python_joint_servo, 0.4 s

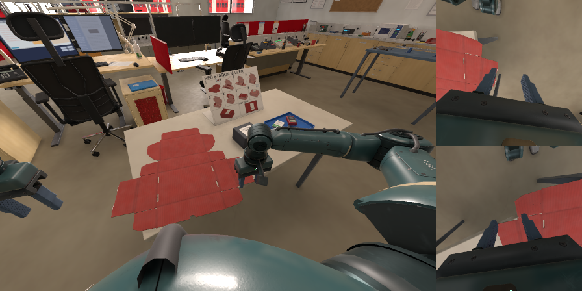R joints 64 56 -79 122 72 -89 65, 365 -212 90, -1 -1 -100, 0 100 -1, 51. L joints 125 75 -123 121 98 -87 43, 364 334 216, -1 0 -100, 1 100 0, 54. Torso joints 416. Base. Head -16 43. Camera 109 -23 549, 70 -20 -68, -27 -96 0
right.servo_j([1.114, 0.974, -1.372, 2.130, 1.265, -1.561, 1.136])
right.gripper.move(0.051)
left.servo_j([2.187, 1.311, -2.143, 2.115, 1.716, -1.525, 0.749])
left.gripper.move(0.054)
torso.move(0.416)
base.move(0.000, 0.000, 0.000)
head.move(-0.278, 0.750)

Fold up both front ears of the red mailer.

right.servo_j([1.041, 0.940, -1.416, 2.063, 1.166, -1.476, 1.120])
right.gripper.move(0.000)
left.servo_j([1.938, 1.146, -2.152, 2.157, 1.574, -1.283, 0.958])
left.gripper.move(0.000)
torso.move(0.414)
head.move(-0.276, 0.750)
